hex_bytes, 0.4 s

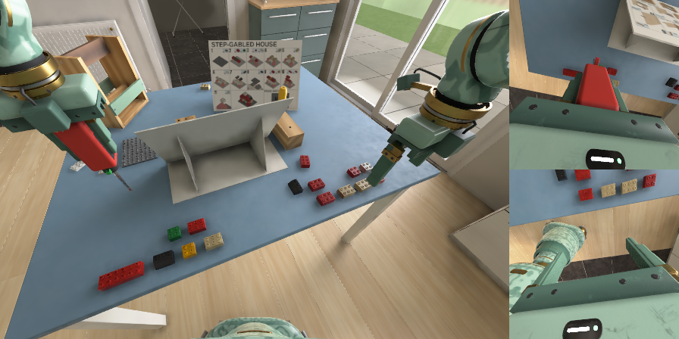R 279 287 242, 0 100 0, 91 0 42, 110. L -290 242 250, -5 100 4, 93 3 37, 42. Base. Head 0 50. Camera 550, 0 77 64, 100 0 0

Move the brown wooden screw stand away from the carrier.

800800800800800800000800800800800800800B5EA4E3AD6EC800800
